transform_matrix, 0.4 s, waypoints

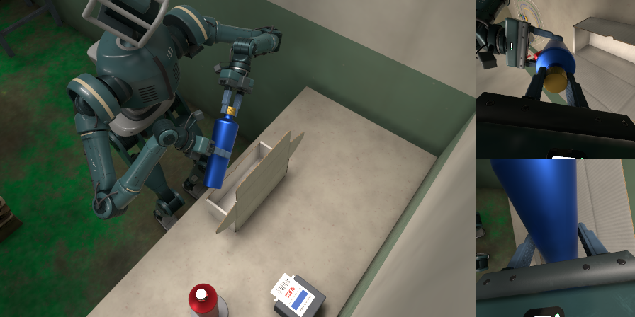R 428 -64 1073, 43 53 -73, 86 2 52, 71. L 384 45 1142, 33 -79 -53, 37 62 -69, 34. Base. Camera 908 -522 2077, -35 40 -84, 78 63 -2
right matrix: -0.292 0.856 0.427 0.428 0.847 0.024 0.531 -0.064 0.444 0.517 -0.732 1.073; gripper: 0.071
left matrix: -0.871 0.369 0.325 0.384 -0.032 0.618 -0.785 0.045 -0.491 -0.694 -0.527 1.142; gripper: 0.034
base: 0.000 0.000 0.000

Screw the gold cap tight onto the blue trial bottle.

right matrix: -0.294 0.855 0.428 0.427 0.846 0.025 0.532 -0.063 0.444 0.519 -0.730 1.075; gripper: 0.056
left matrix: -0.334 0.887 0.320 0.383 0.426 0.444 -0.788 0.044 -0.841 -0.127 -0.526 1.143; gripper: 0.046
